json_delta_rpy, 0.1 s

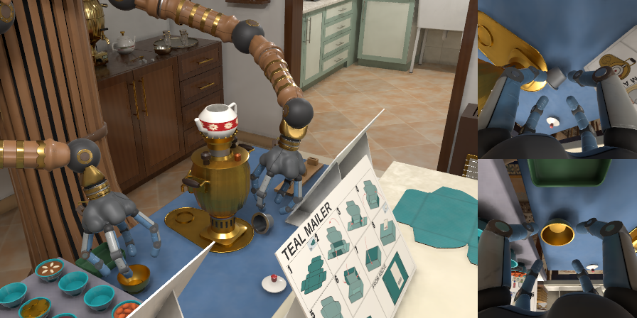R 576 -316 786, 37 0 -93, 66 70 27, 104, tips 0 -62 179, 62 0 179, 0 62 179, -62 0 179. L 746 90 792, -18 -20 -96, 4 98 -21, 64, tips 0 42 179, 42 0 178, 0 -42 179, -42 0 179. Base. Camera 1306 -900 1504, -50 74 -45, 83 55 -2

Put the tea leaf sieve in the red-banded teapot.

{"left": {"position": {"x": -2.4, "y": -1.8, "z": -8.8}, "rotation": {"roll": 0.1, "pitch": -0.2, "yaw": -1.0}}}
